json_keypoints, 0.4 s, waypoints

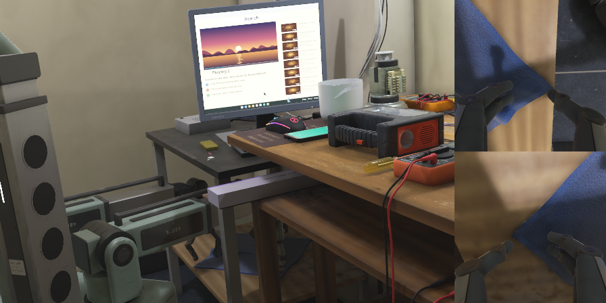R 551 -442 260, 1 1 -100, 77 63 1, 55, tips 0 -36 145, 12 35 147, -12 36 147. L 578 -179 260, 1 -1 -100, -63 77 -2, 54, tips 0 36 145, 12 -35 146, -12 -35 146. Camera -969 -948 1033, 90 38 -23, 36 -93 -10
{"right": {"points": [550.9, -444.1, 379.7, 522.5, -466.0, 259.2, 580.5, -418.5, 260.2], "thumb": [0.0, -36.4, 145.2], "index": [11.5, 35.4, 146.6], "middle": [-11.5, 35.9, 146.9]}, "left": {"points": [576.7, -177.0, 380.3, 554.2, -149.7, 259.8, 601.5, -207.3, 260.9], "thumb": [0.0, 36.4, 144.9], "index": [11.5, -35.4, 146.5], "middle": [-11.5, -34.9, 146.4]}}

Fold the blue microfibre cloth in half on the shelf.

{"right": {"points": [549.2, -433.8, 353.7, 520.8, -455.9, 233.3, 578.7, -408.5, 234.2], "thumb": [0.0, -36.1, 146.0], "index": [11.5, 35.9, 147.0], "middle": [-11.5, 36.3, 146.8]}, "left": {"points": [573.9, -169.4, 354.3, 551.4, -142.4, 233.8, 598.5, -199.6, 234.9], "thumb": [0.0, 36.7, 145.0], "middle": [-11.5, -35.1, 146.5]}}
